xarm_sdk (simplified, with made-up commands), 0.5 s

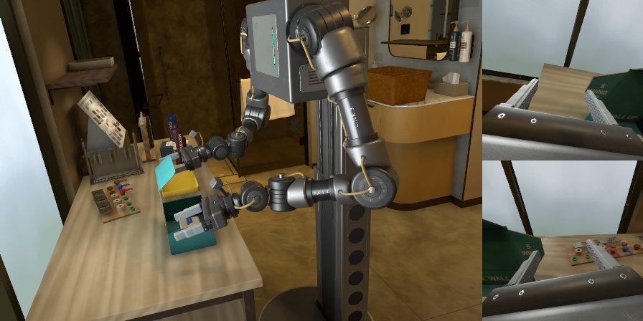R 475 -214 170, 99 9 -13, 11 -98 14, 90. L 476 224 159, 96 -10 -24, -10 -99 -1, 90. Base. Camera 501 1094 641, -22 -91 -35, -96 26 -9
right.set_servo_cartesian([475.3, -213.9, 170.1, 134.1, -78.8, 51.7])
right.set_gripper_position(694)
left.set_servo_cartesian([475.9, 224.1, 159.2, -178.8, -75.9, -7.2])
left.set_gripper_position(698)
base.move(0.0, 0.0, 0.0)

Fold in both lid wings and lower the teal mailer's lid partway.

right.set_servo_cartesian([485.3, -227.5, 162.6, 179.0, -80.1, 5.8])
left.set_servo_cartesian([486.6, 227.9, 164.2, -178.2, -79.6, -6.9])
